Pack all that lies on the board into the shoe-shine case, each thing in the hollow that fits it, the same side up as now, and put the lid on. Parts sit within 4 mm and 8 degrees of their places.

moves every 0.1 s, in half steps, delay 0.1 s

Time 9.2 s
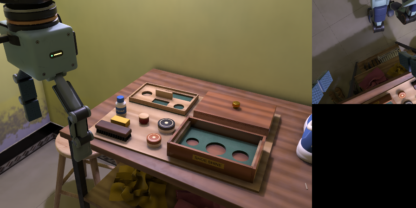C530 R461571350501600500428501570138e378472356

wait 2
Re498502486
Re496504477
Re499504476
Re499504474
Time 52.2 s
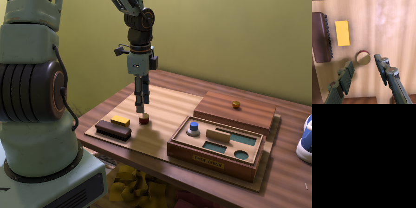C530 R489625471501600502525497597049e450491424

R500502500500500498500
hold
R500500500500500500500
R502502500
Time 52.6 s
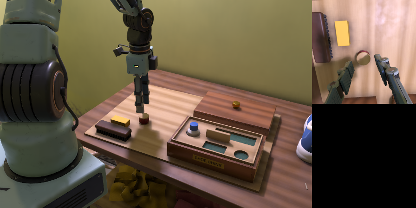C530 R489625471502600503525497597049e449491424

R500518500
R500532500500500498500
R500534500
R498526498
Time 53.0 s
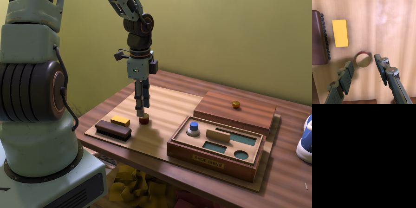C530 R489630471502600502525497597049e450493426

R500518498
R500514500
hold
hold
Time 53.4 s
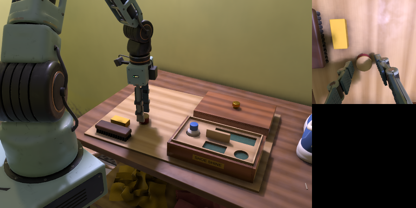C530 R489634471502600502525497597049e451495428

hold
hold
R500500500500500500460
R500500500500500500460
R500500500500500500460
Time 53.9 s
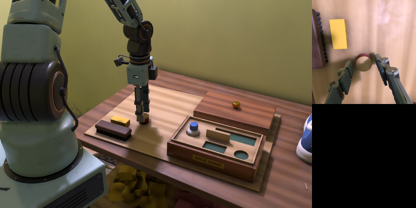C530 R489634471502600503525497597049e451495428

R500500500500500500460
hold
hold
hold
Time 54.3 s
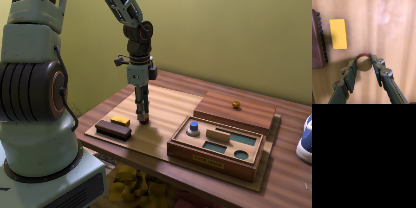C530 R489634471502600503525497597034e451495428

hold
R502488498
R507472495
R520458482
R536452470
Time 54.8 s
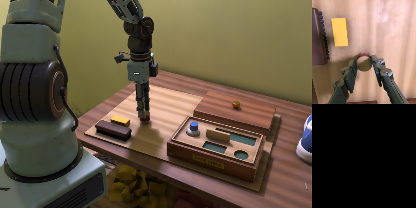C530 R490630470502600503525497597034e451493426

R553448458498502500500
R564448447
R571454439498502502500
R575458438
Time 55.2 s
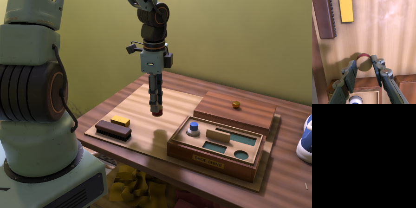C530 R503618459503600502526497597034e454487418

R575464438
R577466436498502500500
R577472436e528496483
R580474434498502502500e530500487
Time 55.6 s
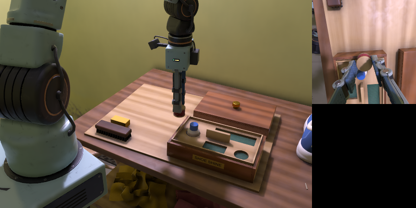C530 R520610445502600502527498596034e461483410

R580480434
R582486434
R582492434500502500500
R580500432
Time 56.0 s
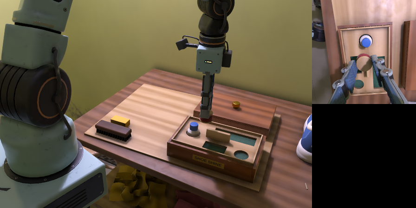C530 R538606430501600501528498596034e469484407

R580514432498502500500
R575528438
R560544452
R542554464
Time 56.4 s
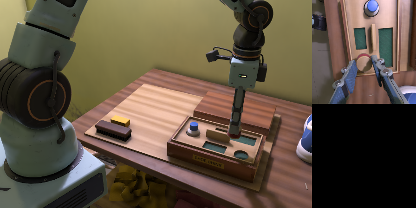C530 R555610416500600501529499596034e482488406

R522550480
R509538493
R502520498
hold
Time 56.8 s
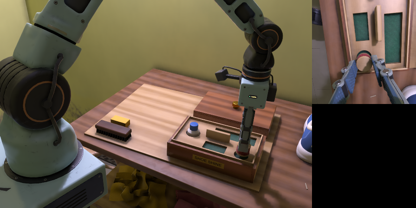C530 R559620413501600501529499596034e491494408

R498500500500502500500
hold
hold
R500510500502500500500
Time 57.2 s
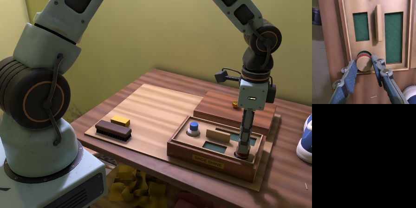C530 R559620412501600501530499596034e491495408

R500518500504500502500
R500520500
R502514500
R500510500
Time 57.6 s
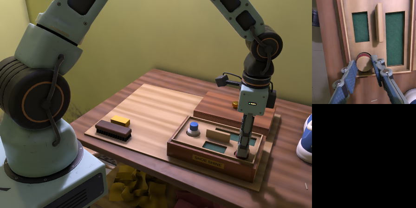C530 R559624413499600502530498595034e493496408

R500510500
hold
hold
R500492500
R500474500
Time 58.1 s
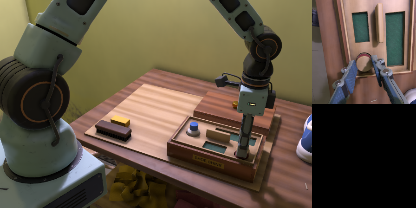C530 R559624412500600503530498595034e493496408

R500476500
R500490500
hold
hold
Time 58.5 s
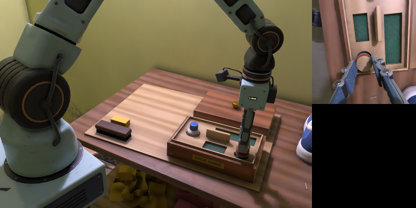C530 R559620413500600502530498596034e491494407

R502512498502500502500
R504522500504500504500e517516506
R502522500
R500516500
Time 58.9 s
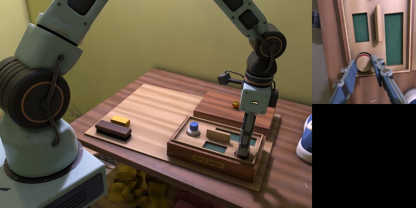C530 R559623413497600504530497595034e494496407

R500510500
R500512500
hold
hold
R500492500
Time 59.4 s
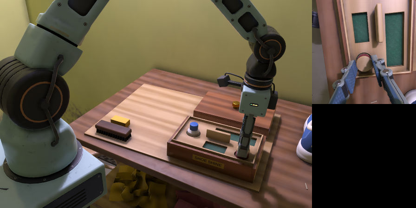C530 R559624413498600504530497595034e494497408

R500476500
R500476500
R500490500
hold
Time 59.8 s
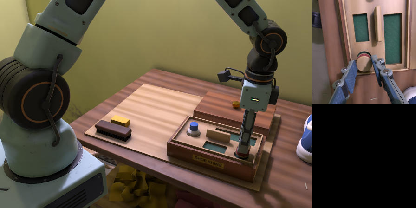C530 R559620412498600504530497595034e493495407

hold
R500510500
R502522500
R502522500
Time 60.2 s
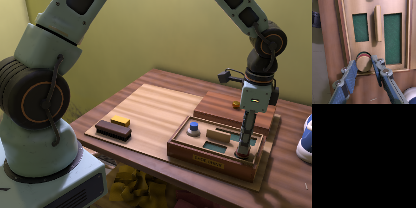C530 R559622413498600504530497595034e493496407

R504518498
R504520498
R504514496
R498510498498498500500
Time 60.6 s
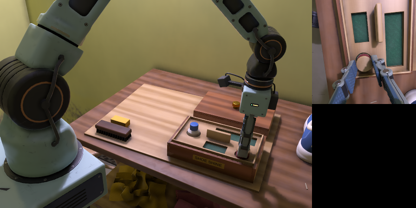C530 R560624413498600504530497595034e494497408

hold
hold
R500506498
R500504498500500500510
R500504498500500500508
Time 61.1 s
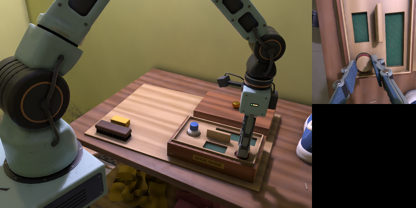C530 R560624413498600504529497596034e494497408

hold
hold
hold
R500498500
hold
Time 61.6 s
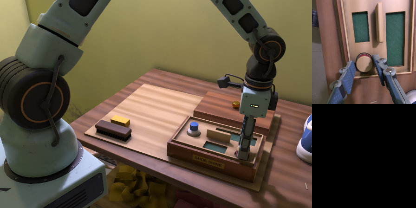C530 R560624412498600504529497596042e495497408

hold
hold
R500488500
R498472502
R487458509500496500500
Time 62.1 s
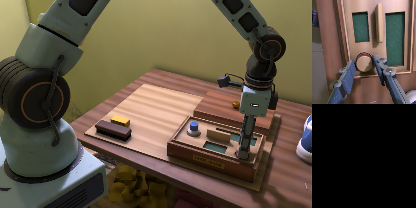C530 R560623412498600504529497596042e494496407

R472452517500488500531
R450460531500478500500
R431474543500470500500
R422490548498466500500
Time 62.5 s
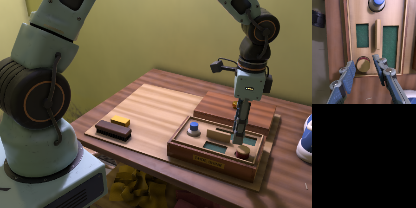C530 R553614416498600504520497598042e486490405

R423498546498464500500
R425504546500466500500
R425506546500466500500
R425510546500466500500
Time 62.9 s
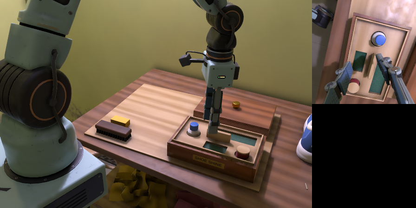C530 R536613427499600503494497600063e475484404

R425512546500466500500
R423514546500466500500
R425516546500466500500
R425516546500466500500
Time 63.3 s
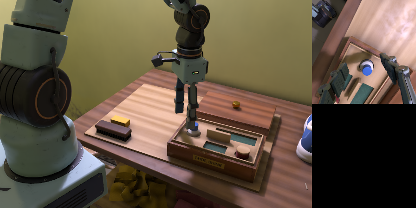C530 R519615437499600502468498595073e468482404

R425516546500466500500
R425518546500466500500
R425520546500466500500
R425522546500466500500
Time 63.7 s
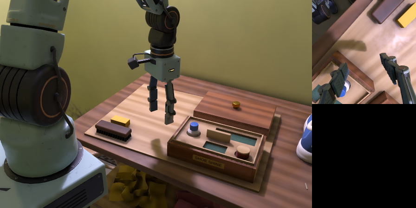C530 R502619448500600501444499583073e463482407

R423522546500466500500e473510527
R425522546500466500500e473512529
R425522546500466500500e475514529
R433522541500470500500
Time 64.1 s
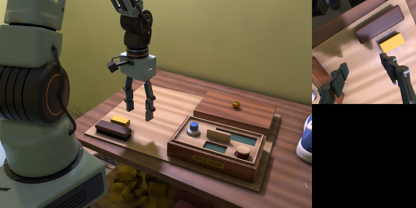C530 R485624458500600500424500565074e457484413

R442520536500474500500
R457514527502480502500
R470510519502486502500
R485504510500492500500
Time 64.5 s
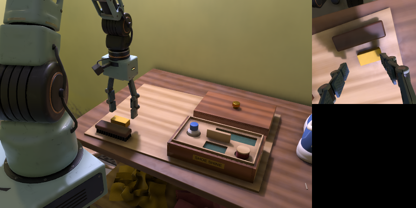C530 R472628466500600500413500549073e452487418

R496502504500498500500
hold
hold
R498516500
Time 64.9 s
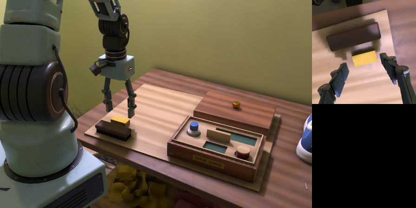C530 R470629467500600500411500546074e452488419

R498532502
R500534502
R500528500
R500520498502500500500
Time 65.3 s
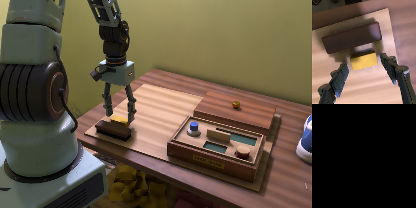C530 R470634467500600500411500546073e453491423

R500514498
hold
hold
hold
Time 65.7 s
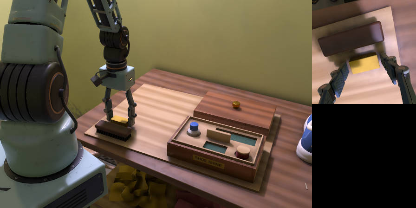C530 R470637467500600501411499546074e454492425

R500500502500500500460
R500500502500500500460
R500500500500500500460
R500500498500500500460
R500500500500500500490
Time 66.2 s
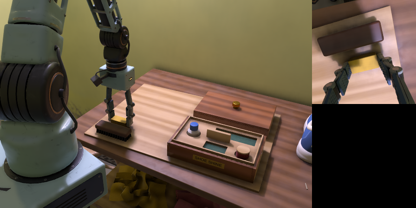C530 R470637467500600501411499546059e454492425

R500500500500500500490
R500500500500500500490
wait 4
R500488500
R504472498
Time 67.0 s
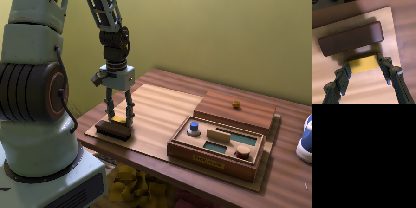C530 R470637467500600501411499546059e454492425

R517458490
R532450479
R552444465
R567444455
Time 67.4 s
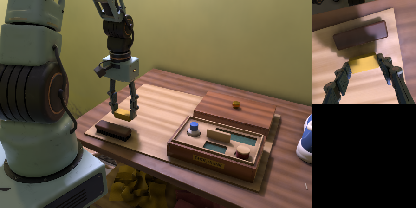C530 R475627464500600501411499546059e454487418

R576450452
R576458452
R578464450
R580466448498500500500
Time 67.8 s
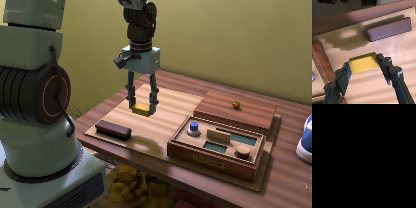C530 R492617453500600502411499546059e459481406

R582470447
R584474447
R584478447
R586484447
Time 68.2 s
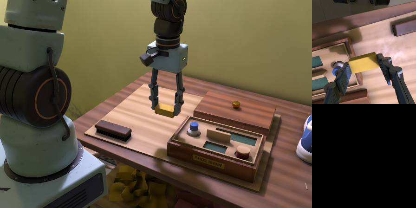C530 R511610441500600501411499546059e465479398

R586492445
R586500445e534512504
R584514447
R580528450498500498500
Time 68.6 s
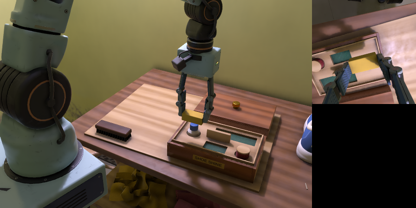C530 R530609429500600501411499546059e472480397

R563544459
R543554473
R522550486
R509536495
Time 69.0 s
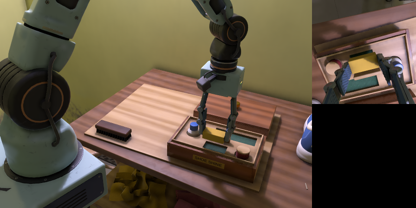C530 R542619421500600500411500546059e483486400

R502518498
hold
hold
hold
hold
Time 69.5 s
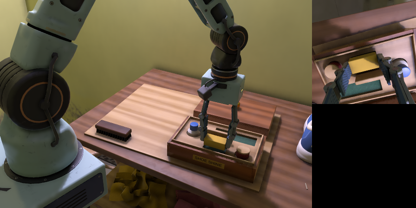C530 R543623421500600500411500546059e486488401

R500510502500498500500
R500518504
R502518504
R500512502
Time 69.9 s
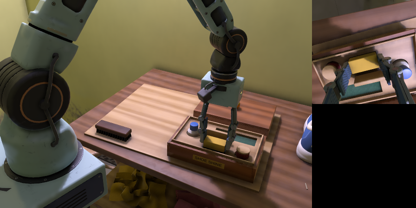C530 R543625421500600500411500545059e487489402

R500508500
R500506500
hold
hold
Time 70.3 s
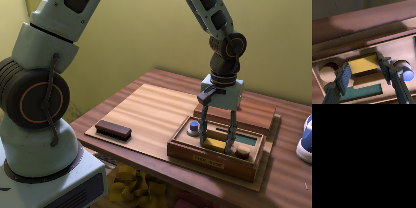C530 R543627421500600500411500545059e489490403

hold
R500500500500500500510
R500500500500500500508
hold
hold
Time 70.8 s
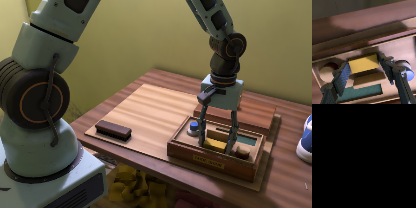C530 R543627421500600500411500545067e489490403

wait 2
R500486500
R498472500
R485458506
R468452513
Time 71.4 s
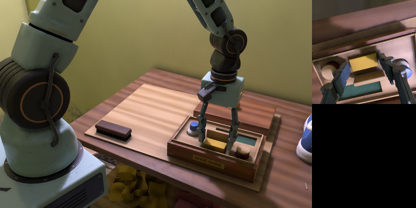C530 R543624421501600500411500545067e487489402

R441460526
R418476533500500500540
R407490540500498500540
R405498540500498502540
